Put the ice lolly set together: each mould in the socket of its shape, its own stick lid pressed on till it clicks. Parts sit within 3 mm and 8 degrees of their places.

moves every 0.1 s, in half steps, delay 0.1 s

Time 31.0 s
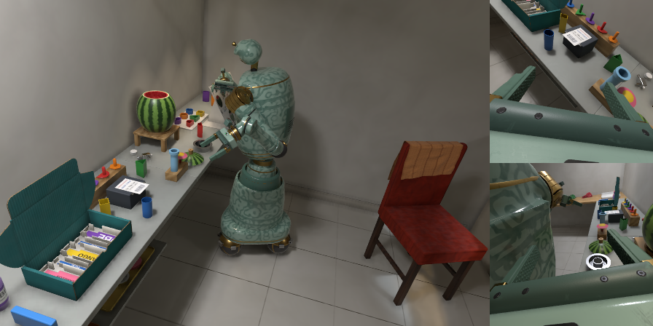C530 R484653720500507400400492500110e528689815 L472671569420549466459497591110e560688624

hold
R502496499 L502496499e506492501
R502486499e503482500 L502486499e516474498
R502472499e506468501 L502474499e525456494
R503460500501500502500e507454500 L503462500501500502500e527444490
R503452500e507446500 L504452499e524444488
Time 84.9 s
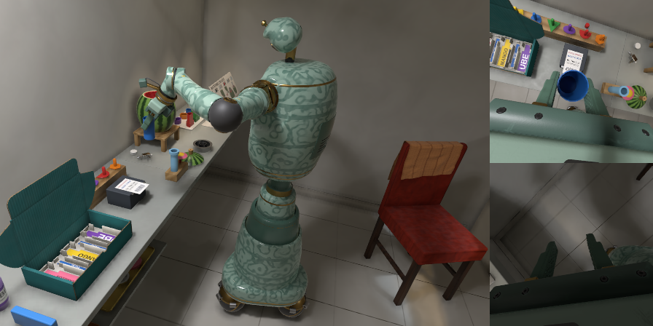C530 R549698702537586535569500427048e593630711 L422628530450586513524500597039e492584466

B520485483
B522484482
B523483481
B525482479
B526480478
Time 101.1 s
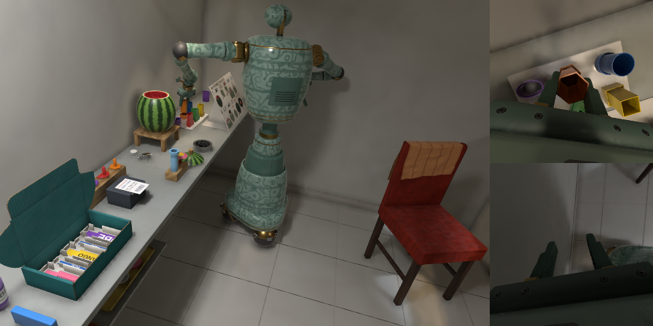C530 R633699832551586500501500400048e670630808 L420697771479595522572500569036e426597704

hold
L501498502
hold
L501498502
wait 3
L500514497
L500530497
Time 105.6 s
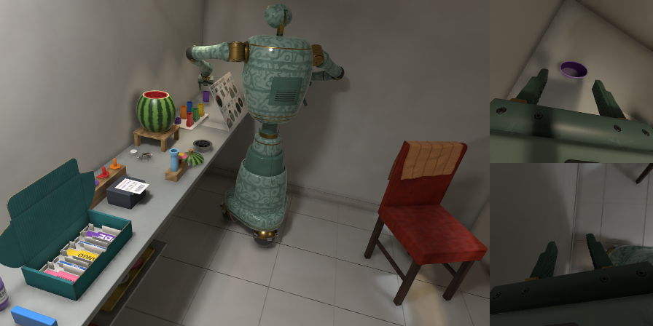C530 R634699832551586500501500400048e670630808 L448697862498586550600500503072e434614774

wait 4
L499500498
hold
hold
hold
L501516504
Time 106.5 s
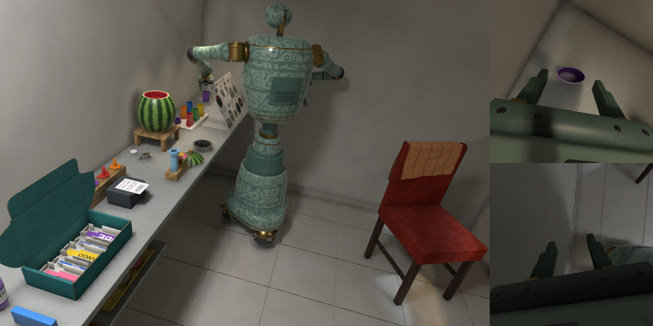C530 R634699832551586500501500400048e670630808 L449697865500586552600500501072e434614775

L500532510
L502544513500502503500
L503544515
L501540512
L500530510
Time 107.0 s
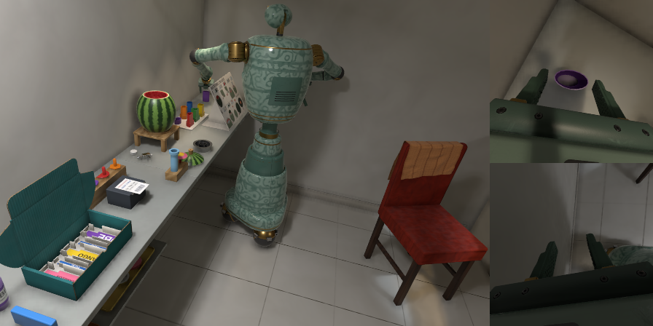C530 R633699832551586500501500400048e670630808 L449706868500586551600501500072e439619779

L499518506
hold
hold
L502498499500500500460
L500498500500500500460
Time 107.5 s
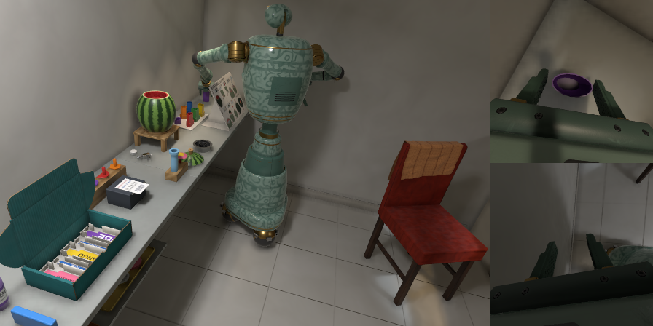C530 R634699832551586500501500400048e670630808 L449710869499586552600501500072e442623781

L500498500500500500460
L500498500500500500490
L502496499500500500490
L502478499500500500490
L502456499500498500500
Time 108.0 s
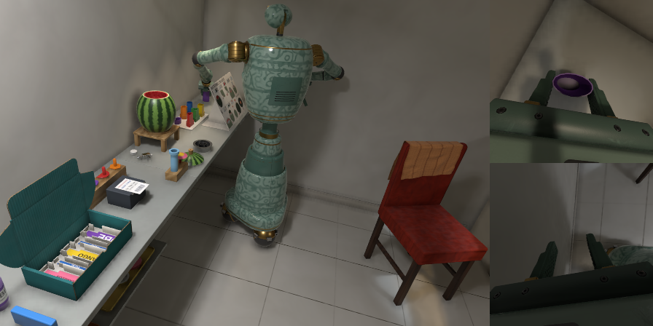C530 R634699832551586500501500400048e670630808 L449710869500586551600501500051e442622781

L506434498500488500500e478456493
L514418500500480500500
L522408499500472500500
L523406498500468500500
L523410498500468500500
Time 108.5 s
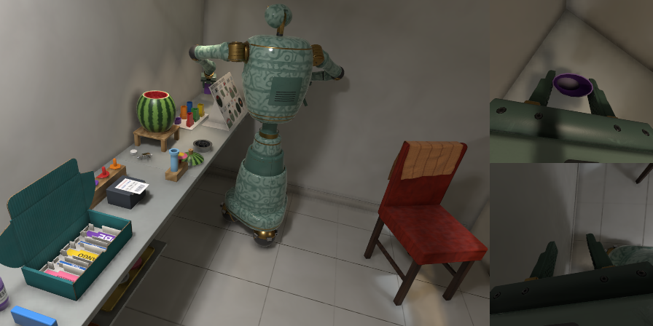C530 R634699832551586500501500400048e670630808 L452692869492586551599501513051e437612779

L522418499500470500500
L517436500500476500500
L513456498499484498500
L507478500499492498500
L503492500500496500500
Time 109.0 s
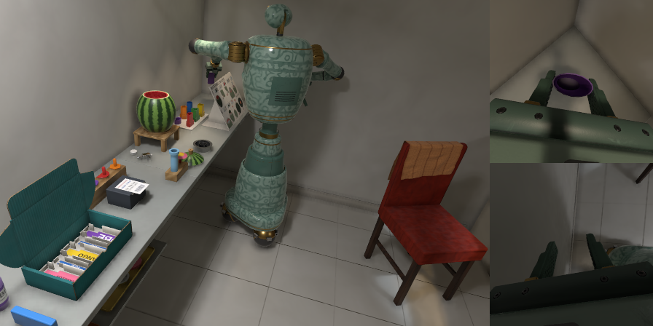C530 R634699832551586500501500400048e670630808 L456673868481586548593501536051e436603780

L500498500
hold
B499500501
B495503508
B487507520
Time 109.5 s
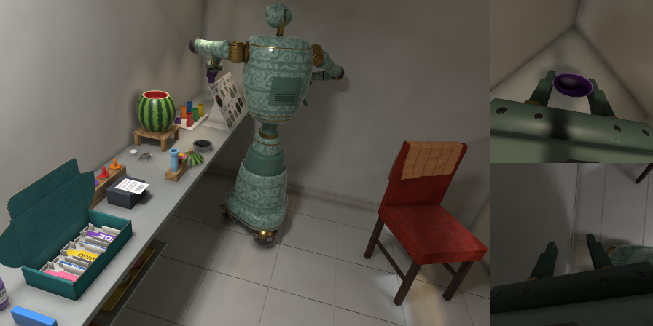C530 R633699832551586500501500400048e670630808 L457672868480586548593501538051e436603780

B477511535
B468515549
B460519559
B455521567
B452521572
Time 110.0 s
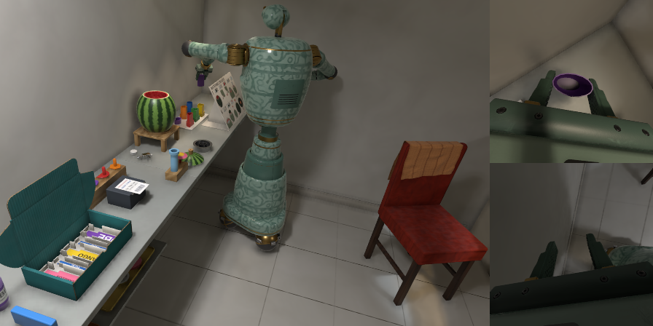C530 R616699827551586508515500401048e656630808 L436673838473586544586501551051e429603748

B451522573
B453521571
B456520566
B462518558
B469515547
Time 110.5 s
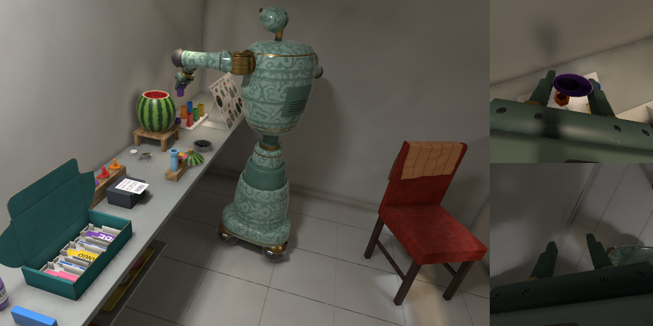C530 R588698810547586521540500409048e631630804 L411672774463586536570500571051e427603685

B478511534
B487506519
hold
hold
hold
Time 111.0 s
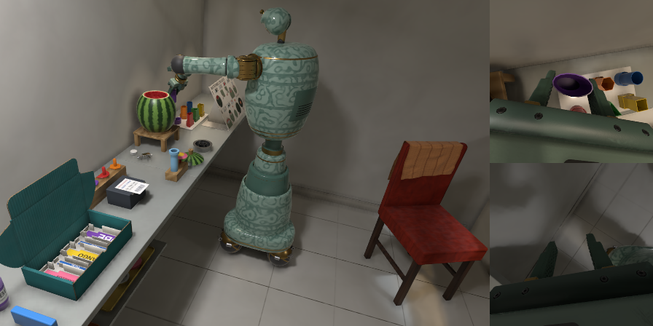C530 R578698802544586526550500414048e621630800 L406672746459586532562500578051e432603660

hold
hold
hold
hold
hold
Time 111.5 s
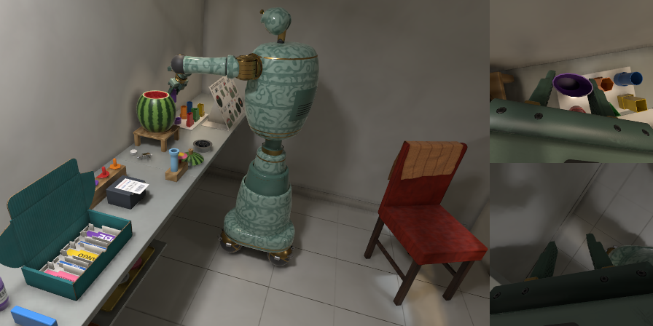C530 R578699802544586526550500413048e621630800 L406672746459586532562501578051e432603660

hold
L506516501500492500500
L511536502500482500500
L516556506500474500500
L520568508500468500500
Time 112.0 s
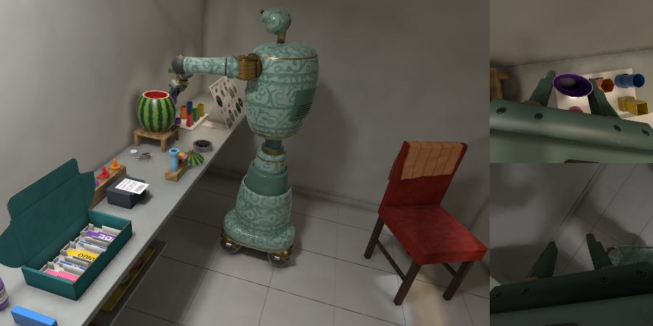C530 R578699802544586526550500413048e621630800 L407676747457586529557501582051e432605663

L521574505501466502500
L521570505503468500500
L518554505502474499500
L513536501500482500500
L507516500
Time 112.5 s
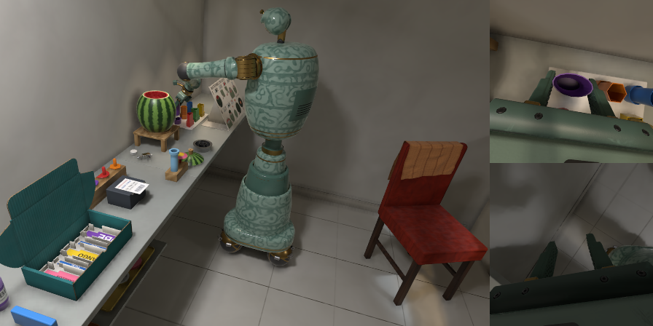C530 R578699802544586526550500413048e621630800 L412694749451586516532500595051e437615674

hold
L500498500
hold
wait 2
L499512498
L499528498
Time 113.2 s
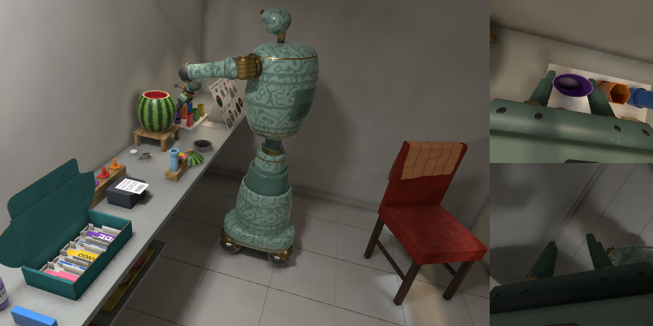C530 R578699802544586526550500413048e621630800 L413696749451586515528500596051e438617676

L499536498
L502536499502500499500
L502532499
L502528499
L500516500
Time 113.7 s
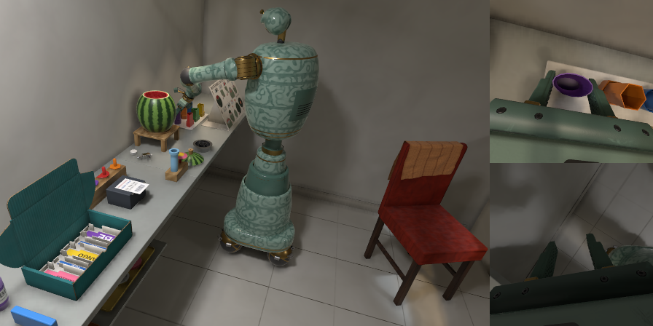C530 R578699802544586526550500413048e621630800 L412705749451586515528499596051e440622677

hold
L502502499
hold
L502502499500500500521
hold
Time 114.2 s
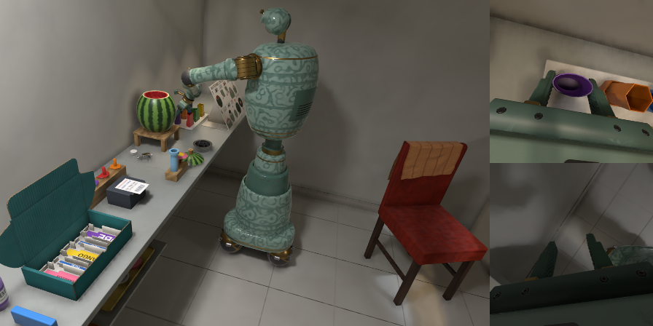C530 R578699802544586526550500413048e621630800 L412707749451586515528499596051e441623678

hold
hold
L500494500
L504474499
L507450495500498500500e483466490
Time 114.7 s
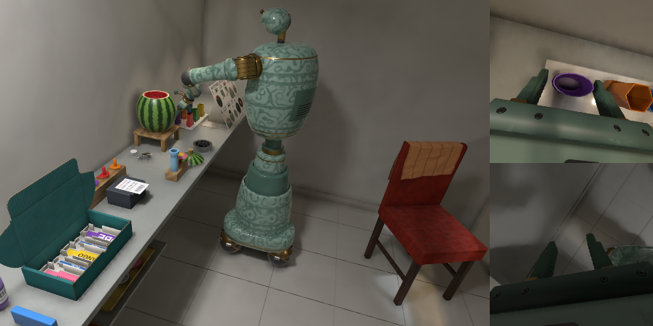C530 R578699802544586526550500413048e621630800 L412707749451586515528500596072e441623678

L505424487500496500500e476450480
L501406477499492498500
L492400461499486498500
L483402448500482500500
L477404443500480500500
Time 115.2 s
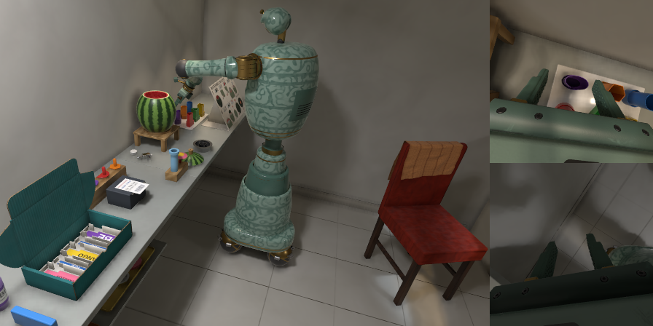C530 R578699802545586526550500413048e621630800 L412684742450586511521499598072e435611671

L477404440499478498500
L477404440499478498500
L477404440500478500500
L475408437498478501500e496444449
L474412428497476500462
